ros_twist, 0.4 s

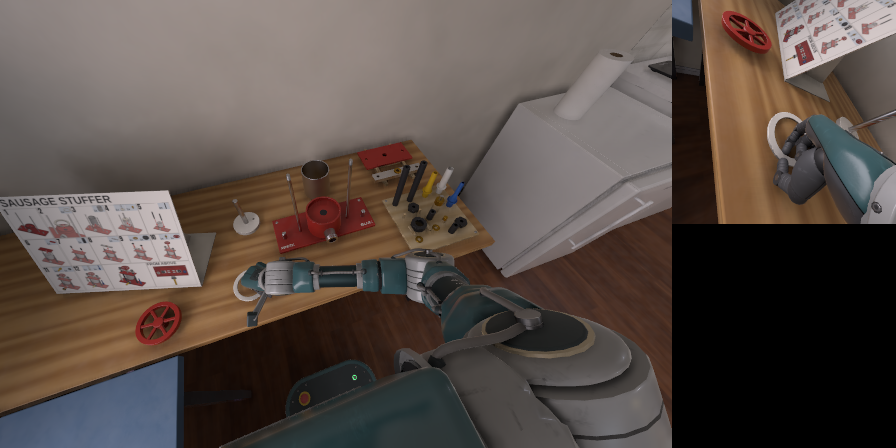R 418 106 -14, 2 -1 -100, 70 72 0, 0, tips 18 35 106, 19 56 108, 6 44 64, -10 42 58, -22 41 52. Base. Camera 120 -26 700, 53 -18 -83, -33 -94 0

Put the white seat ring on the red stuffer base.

twist: {linear: {x: 0.007, y: -0.075, z: 0.149}, angular: {x: -0.02, y: 0.03, z: -0.32}}
gripper: {position: 0.000}
thumb: {thumb_x: 0.000, thumb_y: 0.000, thumb_z: 0.000}
index: {index_x: 0.000, index_y: 0.000, index_z: 0.000}
middle: {middle_x: 0.000, middle_y: 0.003, middle_z: -0.001}
ring: {ring_x: 0.001, ring_y: 0.002, ring_z: -0.004}
little: {little_x: 0.000, little_y: 0.002, little_z: -0.004}
cmd_vel: {linear: {x: 0.000, y: 0.000}, angular: {z: 0.000}}
